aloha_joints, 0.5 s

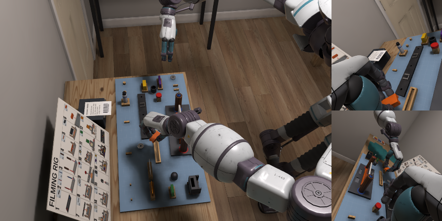R joints 97 72 -64 106 119 -60 -49, 665 -294 185, 6 20 -98, 28 94 21, 32, tips 21 31 154, 33 84 155, 9 84 154. L joints 128 46 -110 107 71 -36 30, 766 75 110, 7 -6 -100, -74 67 -9, 16, tips 21 -39 153, 34 -74 155, 9 -76 155. Torso joints 408. Base. Camera 828 760 1167, -9 -60 -79, -99 13 1
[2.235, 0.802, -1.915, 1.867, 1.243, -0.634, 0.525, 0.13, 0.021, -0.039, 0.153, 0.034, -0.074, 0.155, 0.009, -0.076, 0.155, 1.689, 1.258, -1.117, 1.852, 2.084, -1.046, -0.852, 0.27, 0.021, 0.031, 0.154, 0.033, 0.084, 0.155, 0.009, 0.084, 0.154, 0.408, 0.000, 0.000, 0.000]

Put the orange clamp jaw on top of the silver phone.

[2.083, 0.701, -1.681, 2.170, 0.776, -1.314, 1.412, 0.01, 0.022, -0.048, 0.151, 0.033, -0.069, 0.153, 0.009, -0.072, 0.153, 1.690, 1.259, -1.117, 1.852, 2.084, -1.047, -0.852, 0.28, 0.021, 0.031, 0.153, 0.033, 0.084, 0.155, 0.009, 0.083, 0.154, 0.408, 0.000, 0.000, 0.000]
